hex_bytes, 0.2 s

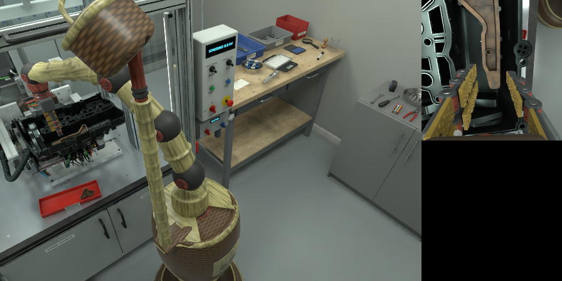R -674 882 1047, 1 100 0, 64 -1 -77, 43. Base. Camera 1973, 1 67 74, 100 -2 0

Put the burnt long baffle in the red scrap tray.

8087FA864800800800AD0800800800
